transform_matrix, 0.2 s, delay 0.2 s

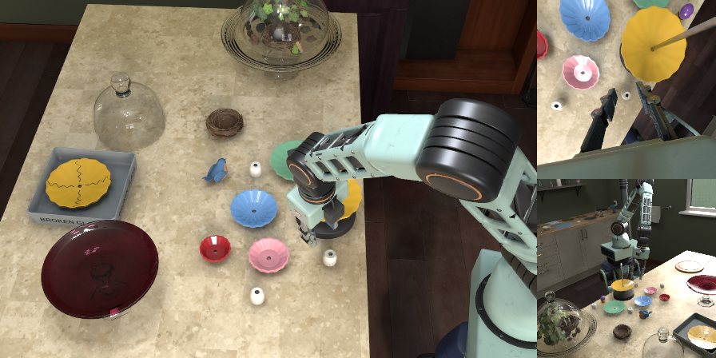R 388 -131 96, -5 -24 -97, -57 -79 22, 44. Base. Camera 304 623 1143, 16 -62 -77, -97 -24 0
matrix: 0.823 -0.567 -0.048 0.388 -0.560 -0.793 -0.239 -0.131 0.098 0.224 -0.970 0.096; gripper: 0.044
base: 0.000 0.000 0.000

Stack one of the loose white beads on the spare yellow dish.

matrix: 0.807 -0.590 -0.006 0.366 -0.590 -0.807 -0.024 -0.125 0.009 0.023 -1.000 0.086
